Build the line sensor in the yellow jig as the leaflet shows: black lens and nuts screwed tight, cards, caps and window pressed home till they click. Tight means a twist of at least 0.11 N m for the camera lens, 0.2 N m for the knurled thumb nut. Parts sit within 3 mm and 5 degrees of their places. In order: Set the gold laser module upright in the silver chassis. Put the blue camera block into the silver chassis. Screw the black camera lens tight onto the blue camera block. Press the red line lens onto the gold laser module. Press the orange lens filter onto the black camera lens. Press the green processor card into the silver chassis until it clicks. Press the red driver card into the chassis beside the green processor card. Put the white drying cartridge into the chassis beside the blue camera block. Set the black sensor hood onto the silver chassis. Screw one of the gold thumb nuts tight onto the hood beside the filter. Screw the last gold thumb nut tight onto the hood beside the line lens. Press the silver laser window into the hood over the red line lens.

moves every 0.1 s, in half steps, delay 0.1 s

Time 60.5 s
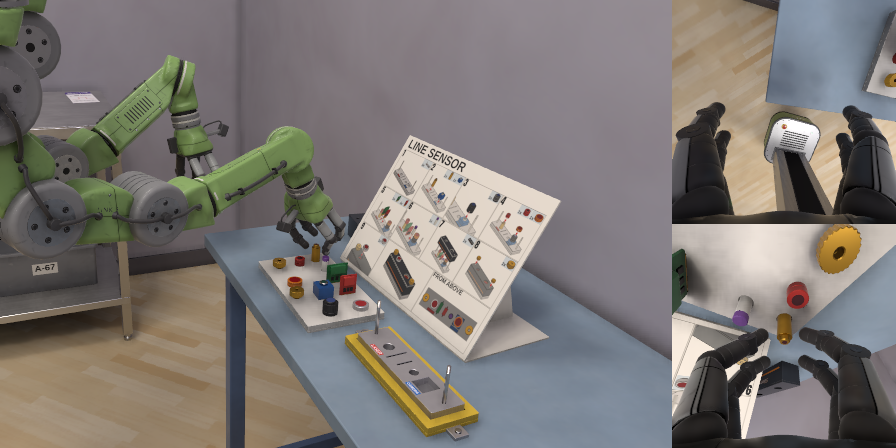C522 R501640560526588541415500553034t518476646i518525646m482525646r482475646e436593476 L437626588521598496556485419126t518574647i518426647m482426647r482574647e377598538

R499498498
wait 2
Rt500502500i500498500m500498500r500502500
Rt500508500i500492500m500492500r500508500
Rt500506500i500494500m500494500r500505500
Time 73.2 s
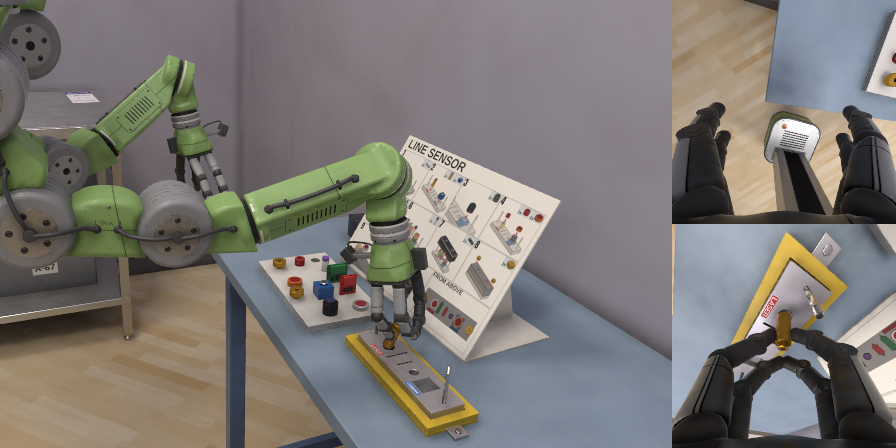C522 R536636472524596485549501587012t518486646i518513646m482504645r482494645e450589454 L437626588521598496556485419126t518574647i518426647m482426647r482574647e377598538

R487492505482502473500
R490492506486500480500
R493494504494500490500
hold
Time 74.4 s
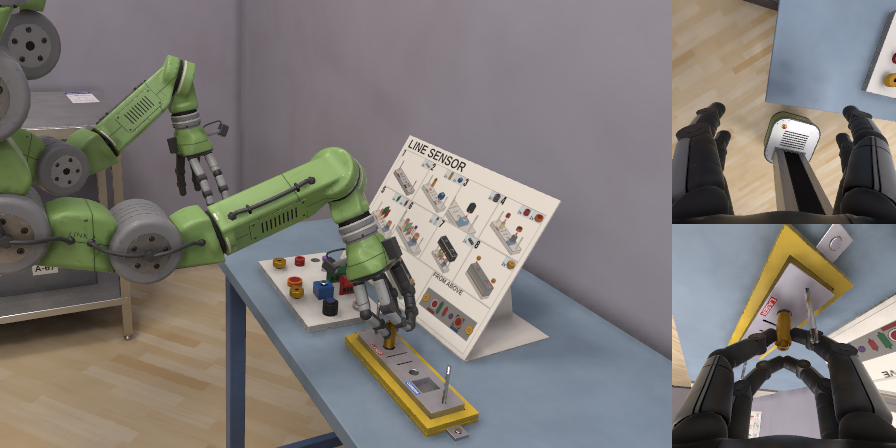C522 R534635473544585471550503586011t518486646i518513646m482504645r482494645e439597456 L437626588521598496556485419126t518574647i518426647m482426647r482574647e377598538

R499516498
R499516498
hold
R497502499
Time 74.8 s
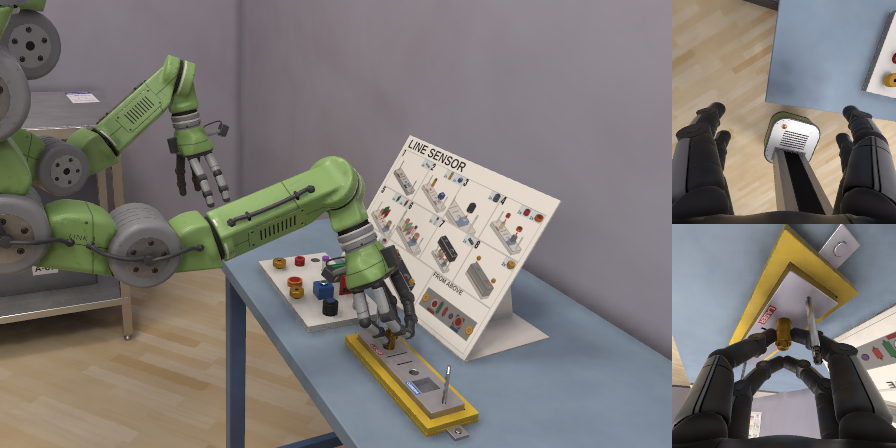C522 R534639473544585471550503586011t518486646i518513646m482504645r482494645e439598456 L437626588521598496556485419126t518574647i518426647m482426647r482574647e377598538

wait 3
R498502497t500512495i500481492m500483491r500517491
Rt501500500i500499500m500499500r500501500
Rt500499500i500501500m500501500r500499500
Rt500499500i500501500m500501500r500499500
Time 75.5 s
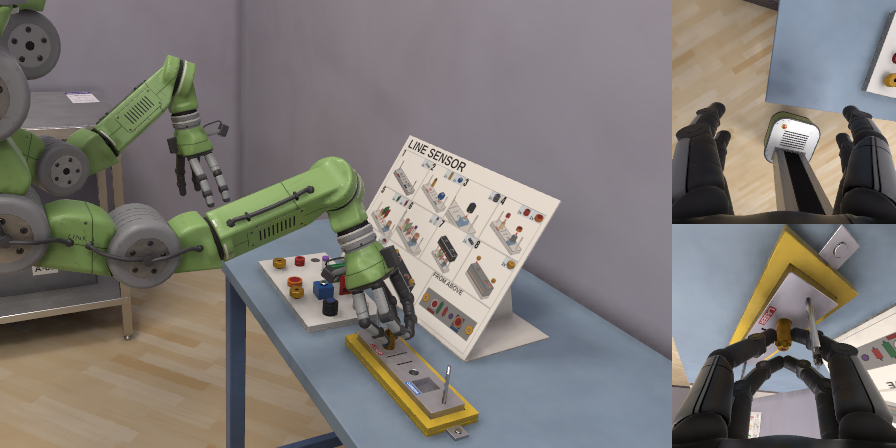C522 R534639473545585471550503586013t518485646i518514646m482505646r482493646e439598456 L437626588521598496556485419126t518574647i518426647m482426647r482574647e377598538

Rt500498499i500501499m500501499r500499499
Rt500498499i500502499m500502499r500498499
R499498498t500493500i500507500m500511500r500489500
Rt500494501m500514501r500488501
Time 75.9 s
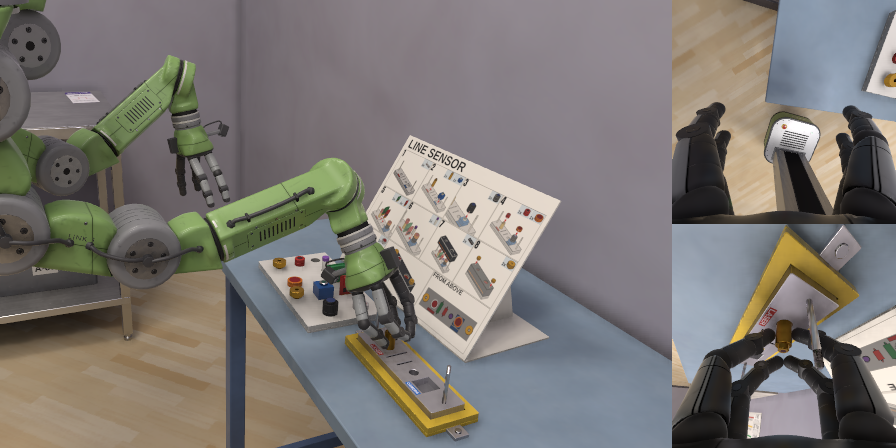C522 R534639473544585471550503586018t519483645i518517646m482507646r482491645e439598456 L437626588521598496556485419126t518574647i518426647m482426647r482574647e377598538

Rt500497501i500504501
Rt500501501i500500501
R497490499i500499500
R499476498t500501500r500499500
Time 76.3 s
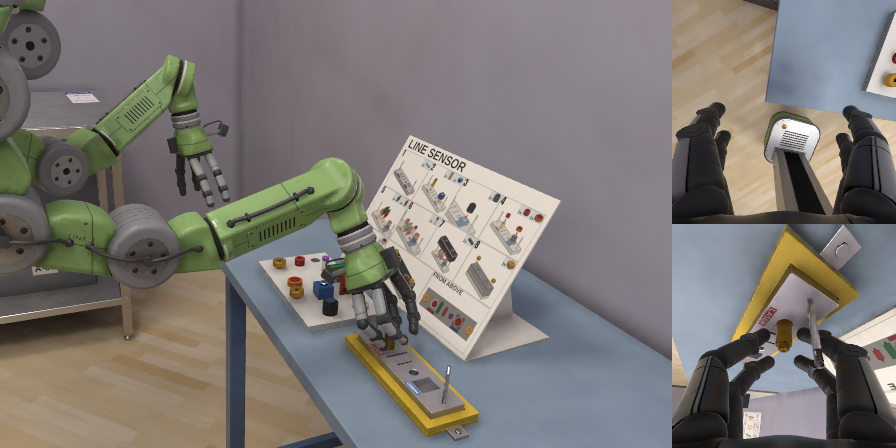C522 R534639473544585471550503586029t519478646i518522647m482520647r482480646e439598456 L437626588521598496556485419126t518574647i518426647m482426647r482574647e377598538

R499468498
R499468498
R497476499
hold
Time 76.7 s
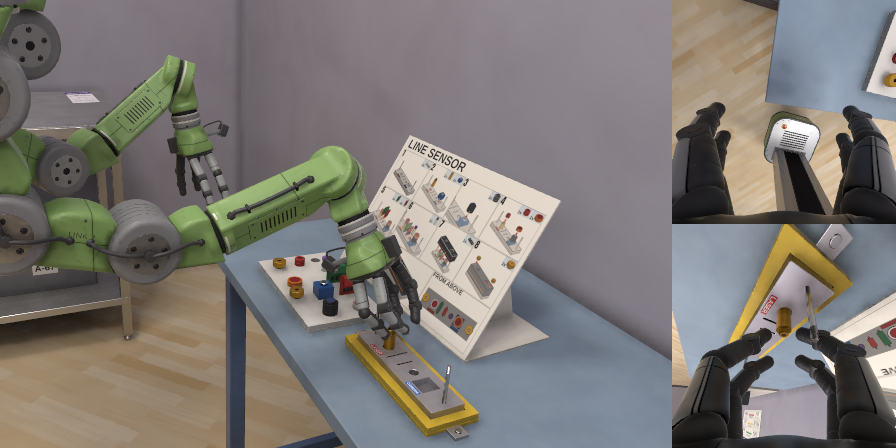C522 R534633473545585471550503586026t519479646i518521647m482521647r482479646e439597456 L437626588521598496556485419126t518574647i518426647m482426647r482574647e377598538

R499496498
hold
hold
hold
R497476499492486507500t500494500i500506500m500506500r500494500
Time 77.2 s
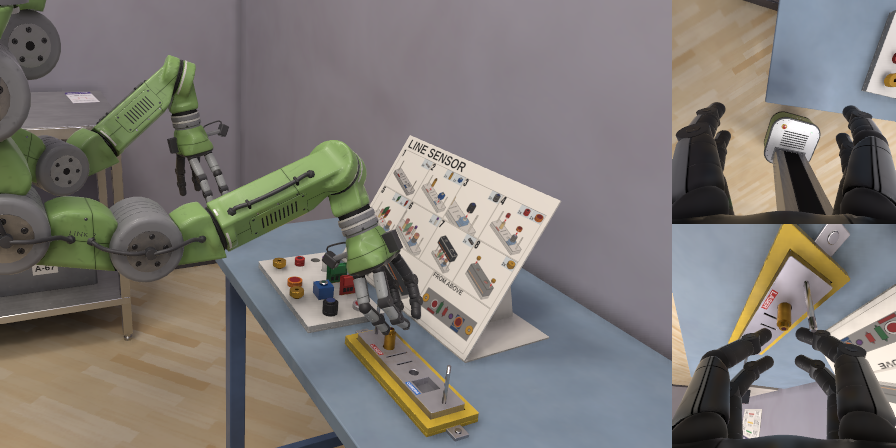C522 R534632473544585471550503586026t519479646i518521647m482521647r482479646e439596456 L437626588521598496556485419126t518574647i518426647m482426647r482574647e377598538

R497452502486472515500t500490500i500510500m500510500r500490500
R494446506480454525500
R492454509475440533500
R487464514473432537500
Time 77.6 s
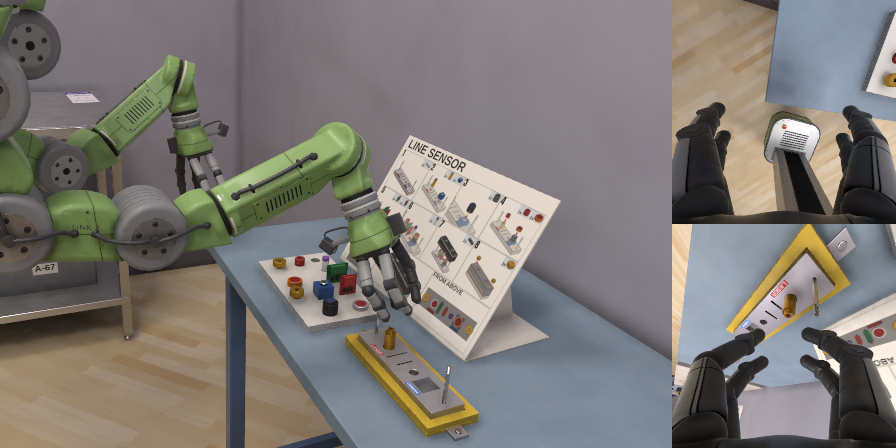C522 R533624474541587471531516594043t519471647i518529647m482529647r482471646e442590457 L437626588521598496556485419126t518574647i518426647m482426647r482574647e377598538

R487472517475430537500
R484478521477430536500
R482484522479428535500
R480488525481428534500
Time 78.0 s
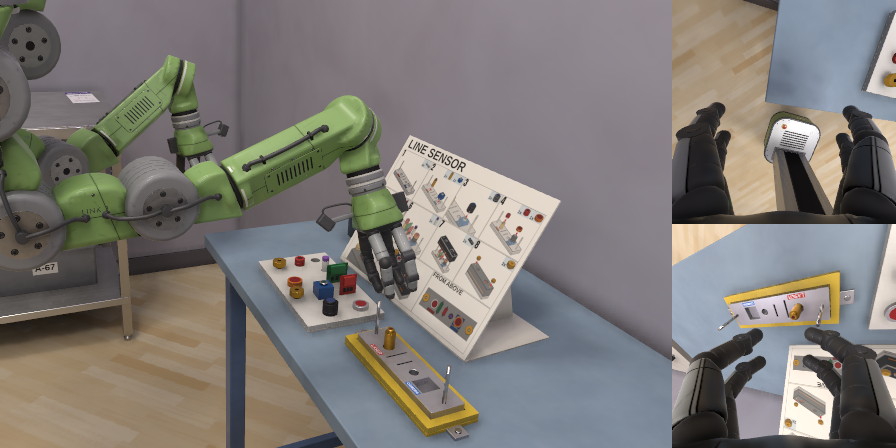C522 R530618478531591473475535590046t519469646i518531647m482531647r482469646e445581459 L437626588521598496556485419126t518574647i518426647m482426647r482574647e377598538

R478492526482426536500
R477498527483426535500e513474515
R476502530488426535500e513488515
R475504533490426534500e512494516
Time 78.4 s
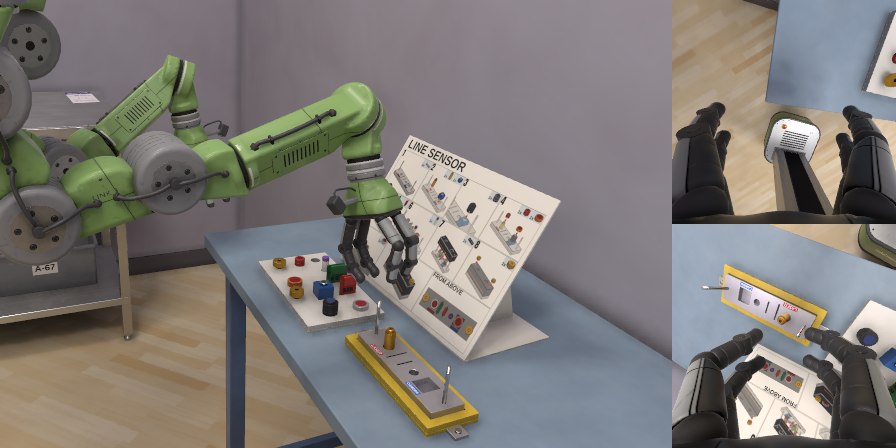C522 R526617484521594475424532556046t519469646i518531647m482531647r482469646e447573462 L437626588521598496556485419126t518574647i518426647m482426647r482574647e377598538

R475504533491424533500e513494518
R474506531494424534500e512494516
R474506531496424533500e512494516
R475506533499424531500e512494516
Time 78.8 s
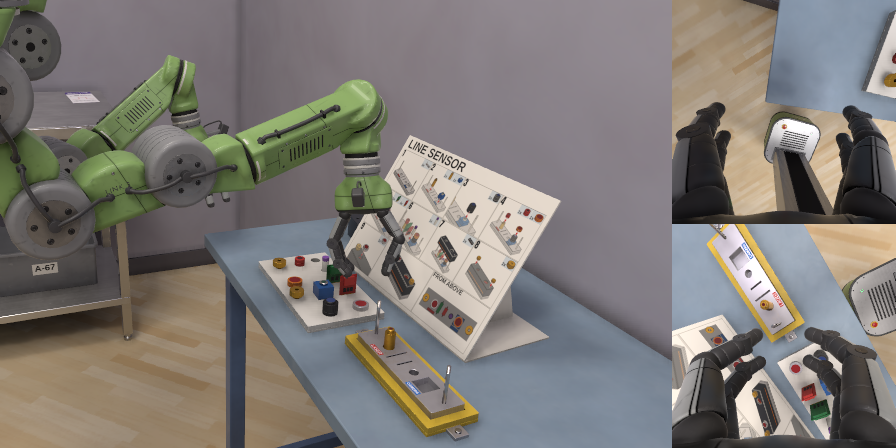C522 R520619491510597477401511503046t519469646i518531647m482531647r482469646e449572466 L437626588521598496556485419126t518574647i518426647m482426647r482574647e377598538

R475506533500424532500e512492516
R474506531502424531500e512490516
R472506532505424529500e510492517
R472508535508424530500e508494518
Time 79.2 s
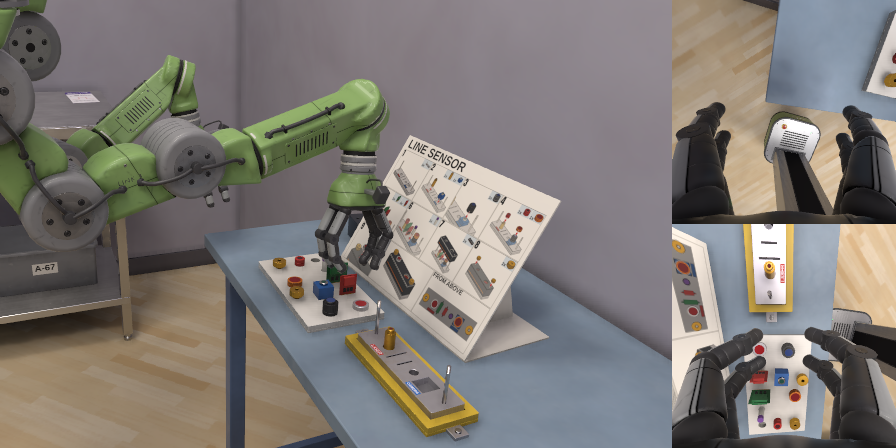C522 R515620499499598479415488449046t519469646i518531647m482531647r482469646e452570469 L437626588521598496556485419126t518574647i518426647m482426647r482574647e377598538

R469508539510422529500e510494522
R467510542512422528500e509494523
R464512546513424527500e508496526
R467514542516424528500e509496523
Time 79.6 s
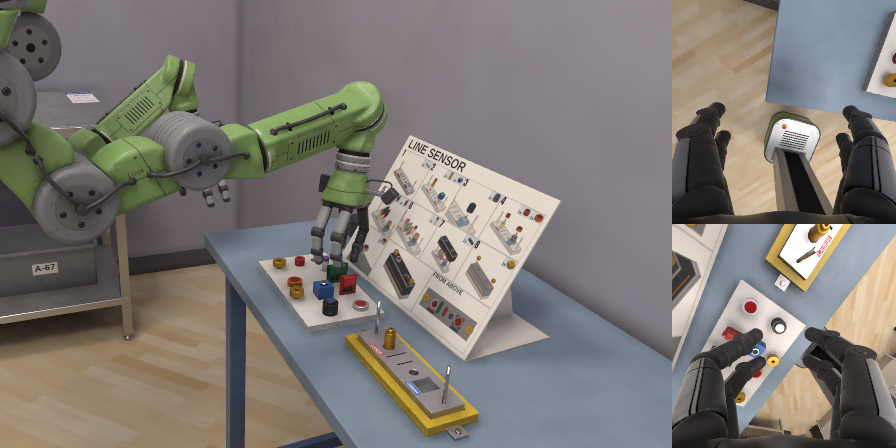C522 R508623508489598482461479410046t519469646i518531647m482531647r482469646e453568474 L437626588521598496556485419126t518574647i518426647m482426647r482574647e377599538

R473518537518424527500e512498521
R478522529520424527500e513506518 Le501498502
R481524520521428525500e515508514 Le501496502
R490528510517448518500
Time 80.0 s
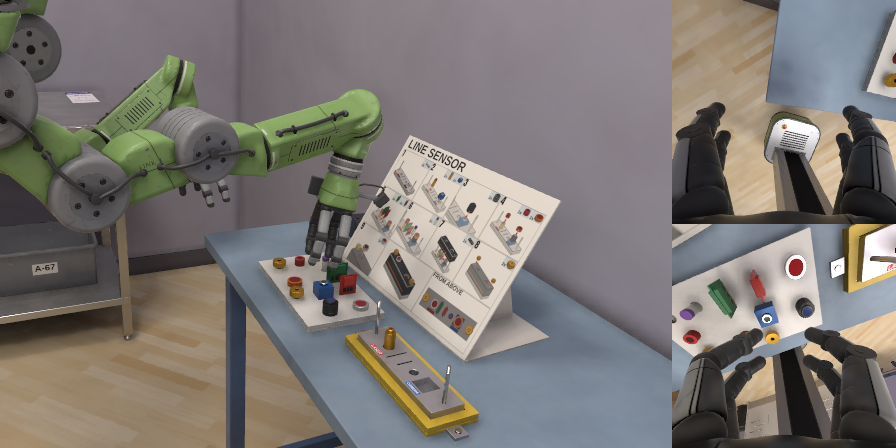C522 R502627517478596484520488403046t519469646i518531647m482531647r482469646e455568478 L437626588521598496556485419126t518574647i518426647m482426647r482574647e377599538

R494530501510470510500
R496520498505486504500
hold
hold
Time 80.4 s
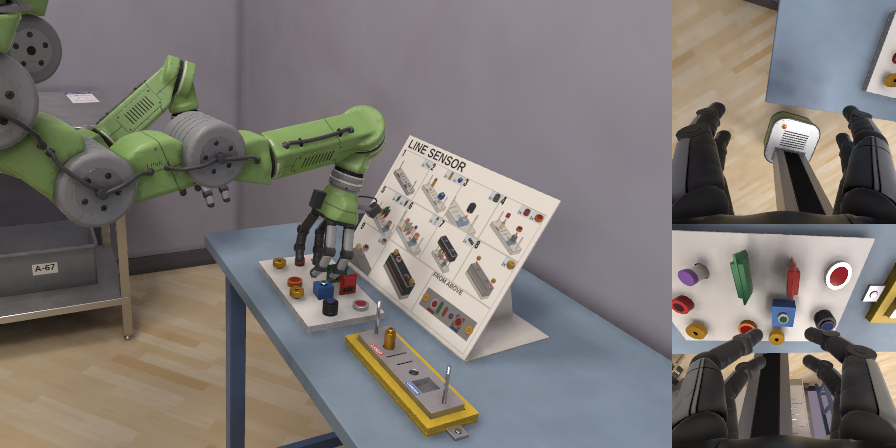C522 R500633518473595485546499411046t519469646i518531647m482531647r482469646e457570480 L437626588521598496556485419126t518574647i518426647m482426647r482574647e377598538

hold
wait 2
R500500496
hold
hold
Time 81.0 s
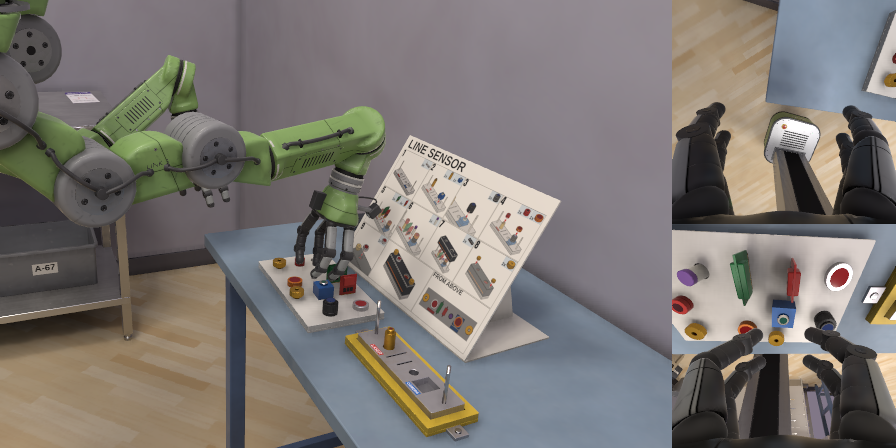C522 R501633518473595485546499411046t519469646i518531647m482531647r482469646e457570480 L437626588521598496556485419126t518574647i518426647m482426647r482574647e377598538

R498498497
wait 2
R497518499503510501500
R498536501503520501500
R500542500502516499500
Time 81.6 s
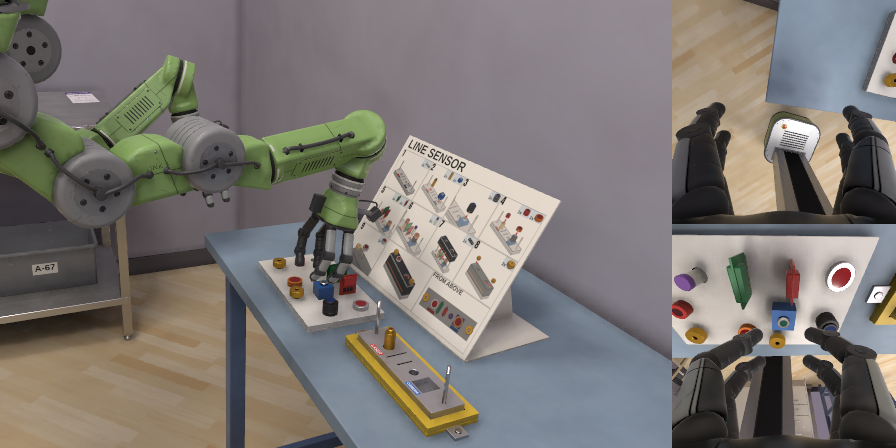C522 R500636519472595487542500409046t519469646i518531647m482531647r482469646e457571479 L437626588521598496556485419126t518574647i518426647m482426647r482574647e377598538

R500532500502508499500
R497518499
R496504498
R498500497
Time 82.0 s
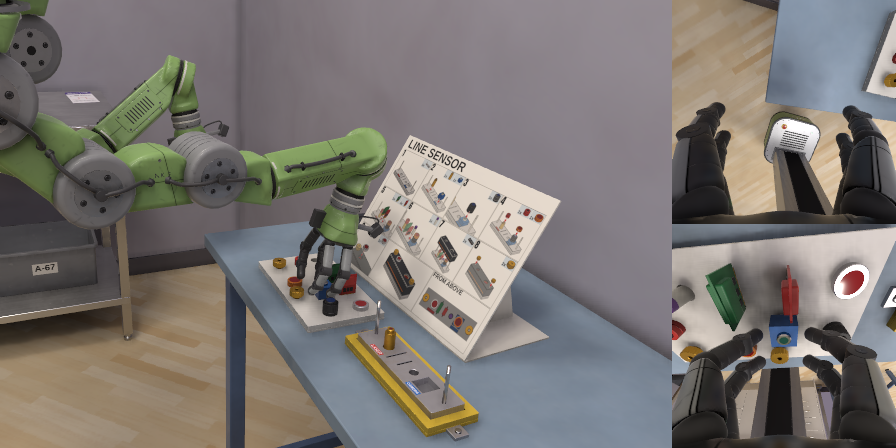C522 R501641519471595489537501407046t519469646i518531647m482531647r482469646e457577479 L437626588521598496556485419126t518574647i518426647m482426647r482574647e377598538

hold
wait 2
Rt500503500i500497500m500497500r500502500
Rt500508500i500492500m500491500r500508500
Rt500512500i500488500m500487500r500512500
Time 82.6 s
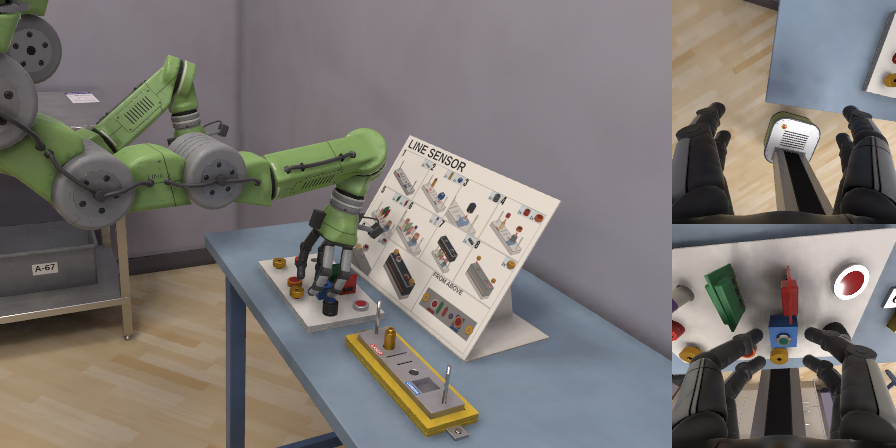C522 R501642519472595490537501407045t519470646i518531647m482530647r482469646e457577478 L437626588521598496556485419126t518574647i518426647m482426647r482574647e377598538

Rt500511500i500488500m500488500r500512500
Rt500503499i500495499m500494498r500505499
Rt500510496i500484494m500486494r500513495
Rt500519492i500472487m500476488r500523489
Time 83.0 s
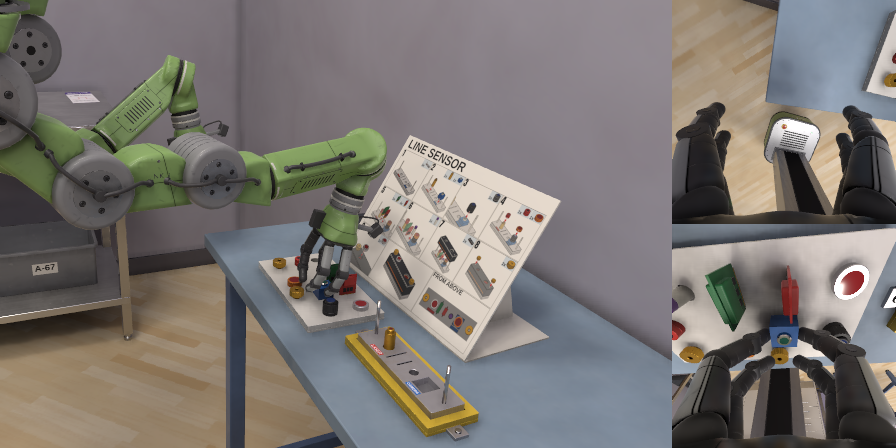C522 R501642519472595490537501407027t519479647i518522647m482517646r482481646e457577478 L437626588521598496556485419126t518574647i518426647m482426647r482574647e377598538

Rt500523489i500468484m500474486r500527486
R496496498t500523489i500468484m500483490r500518490
R496486498t500525489i500466484m500483491r500517491
R498474497t500523490i500467484m500484492r500517492
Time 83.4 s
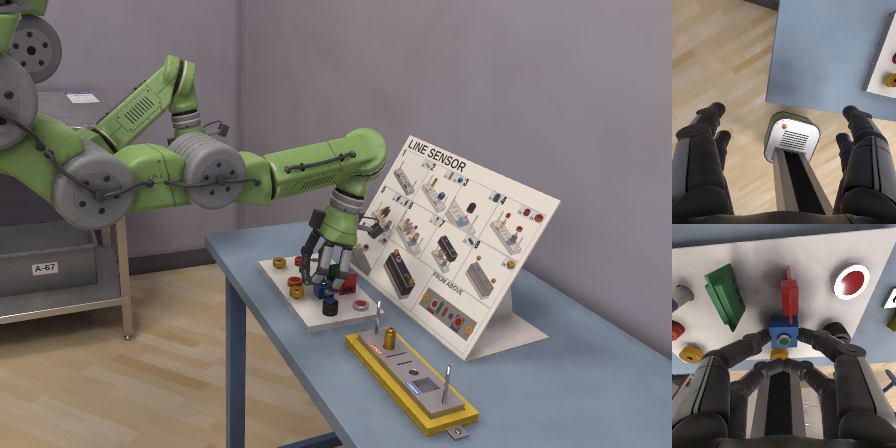C522 R501642519472595490537501407024t519481646i518520646m482504640r482494641e457577478 L437626588521598496556485419126t518574647i518426647m482426647r482574647e377598538

R498470497
R498474497
R499484498t500522491i500468485m500485492r500515492
R499492498i500469486
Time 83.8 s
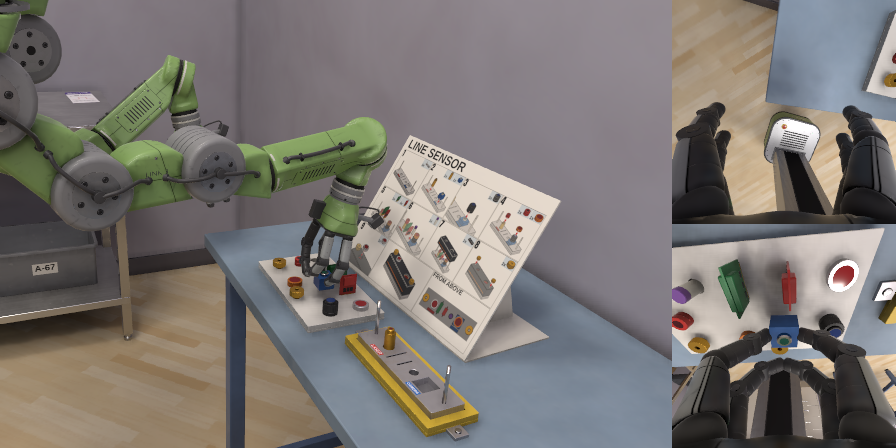C522 R501636519472595490537501407024t519481646i518520646m482504641r482494642e457574478 L437626588521598496556485419126t518574647i518426647m482426647r482574647e377598538

Rt500521492m500486493r500514493
Ri500470487m500487493r500513493
Rt500520492i500471488m500488494r500512494
Rt500519492i500472488m500489494r500511494
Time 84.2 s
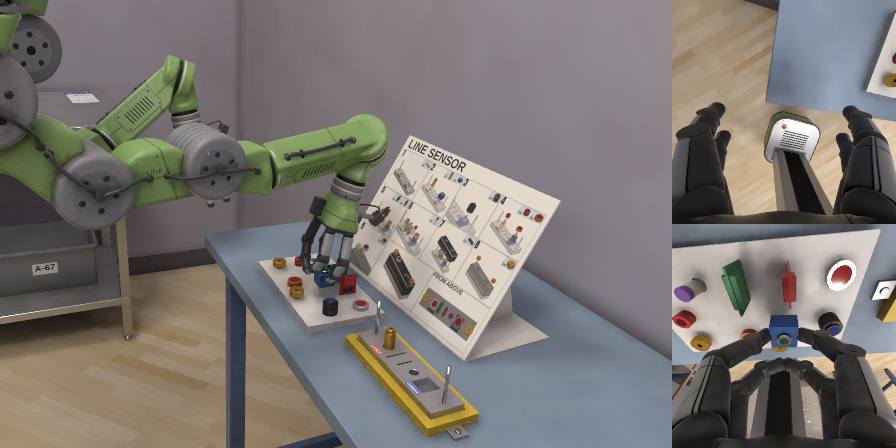C522 R501636519472595490537501407024t519481646i518520646m482505641r482494642e457574478 L437626588521598496556485419126t518574647i518426647m482426647r482574647e377598538

Rt500518493i500473489m500490495r500510495
Ri500474490m500491496r500509496
R498496497t500517493i500475490
R498484492499504498500m500492496r500508496
R499474482499512498500i500476490
R502470455500526496500t500516494i500476491m500492497
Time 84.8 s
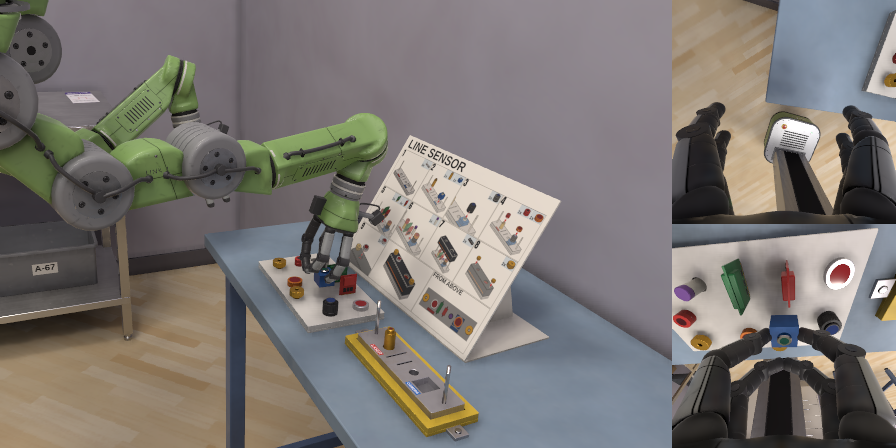C522 R501634519472595490536500407024t519481646i518521646m482505641r482493642e457573478 L437626588521598496556485419126t518574647i518426647m482426647r482574647e377598538

R502474427499536494500
R502486407499540494500
R505496400500540496500i500477491m500493497r500507497
R510502397501546497500t500515494e481516435
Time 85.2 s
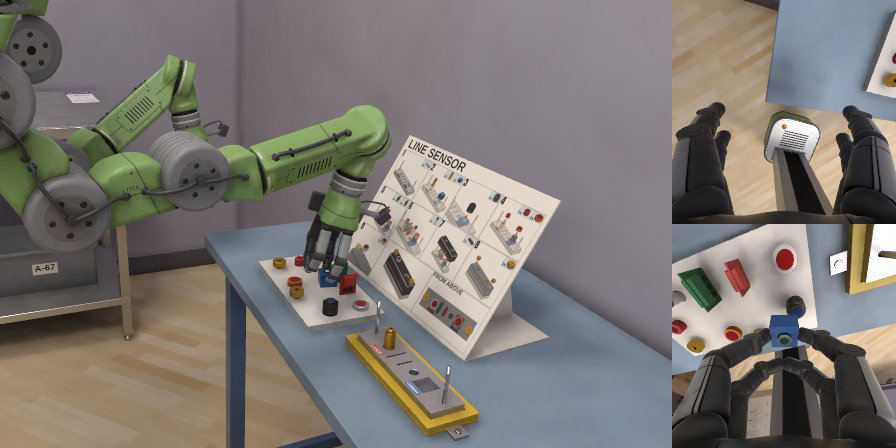C522 R502629506475597496513499401025t519481646i518521646m482505642r482493642e452576467 L437626588521598496556485419126t518574647i518426647m482426647r482574647e377598538

R515504399501552497500r500506497e482512437
R525506400499558498500i500478492m500494497e492510442
R536506403499562498500e505510449
R550506411500562500500
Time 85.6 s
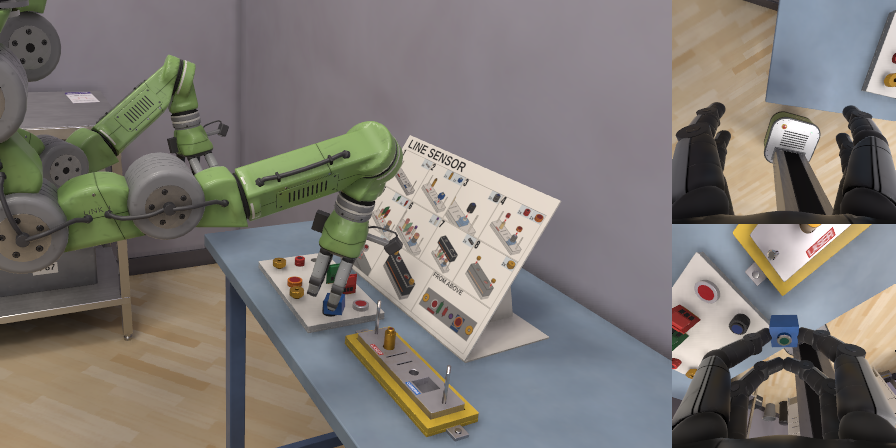C522 R505630485478597506474500403025t519481646i518521646m482505642r482493642e448579453 L437626588521598496556485419126t518574647i518426647m482426647r482574647e377598538

R561506418503560501500
R570504429504556502500
R575504438504552502500
R579504445504542502500
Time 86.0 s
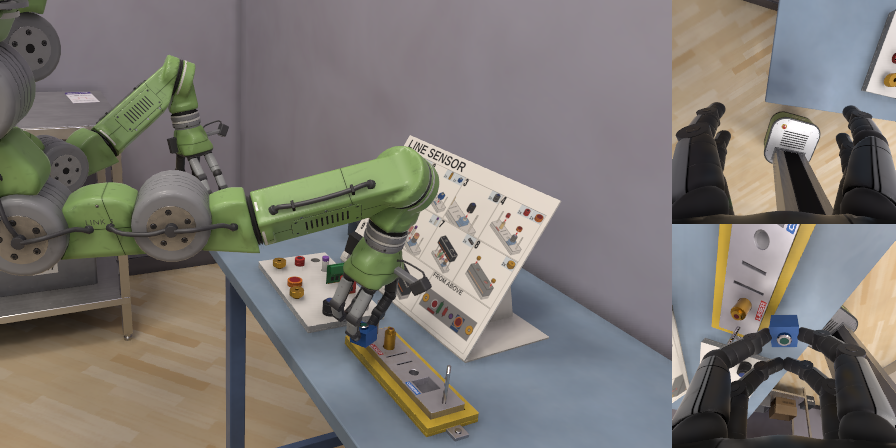C522 R519632467482597517435501424025t519481646i518521647m482505642r482493642e455582444 L437626588521598496556485419126t518574647i518426647m482426647r482574647e377598538

R578504450503534501500
R573506455503534501500
R562510459504534502500
R537518476503524501500
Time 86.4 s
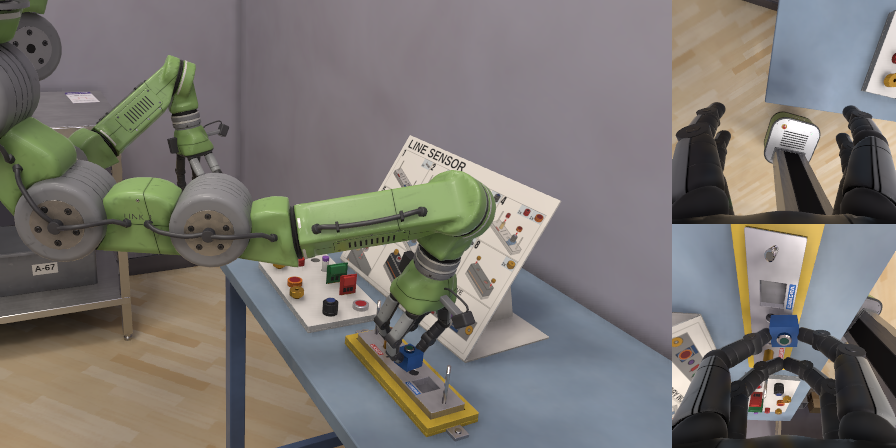C522 R536633457484596524416500446025t519481646i518521647m482505642r482493642e468579438 L437626587521598496556485419126t518574647i518426647m482426647r482574647e377598538

R514522492502512499500
R500514500
hold
R497500502
